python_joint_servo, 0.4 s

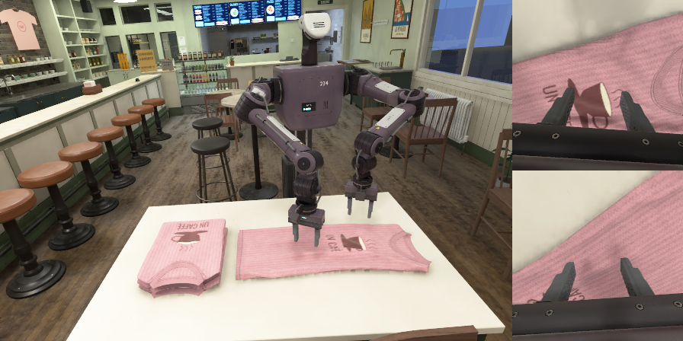R joints 92 24 -125 65 -59 15 -7, 585 -210 113, 0 0 -100, -61 -79 0, 60. L joints 81 16 -104 81 -72 -7 119, 487 41 111, 2 -1 -100, 58 81 1, 61. Torso joints 832. Base. Camera 1340 -497 752, -90 16 -42, 20 98 -7
right.servo_j([1.613, 0.411, -2.185, 1.143, -1.025, 0.270, -0.114])
right.gripper.move(0.060)
left.servo_j([1.417, 0.286, -1.810, 1.421, -1.251, -0.124, 2.085])
left.gripper.move(0.061)
torso.move(0.832)
base.move(0.000, 0.000, 0.000)

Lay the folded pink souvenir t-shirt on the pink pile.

right.servo_j([1.569, 0.344, -2.162, 1.139, -1.025, 0.240, -0.265])
left.servo_j([1.335, 0.087, -1.770, 1.311, -1.269, -0.208, 2.360])
torso.move(0.835)
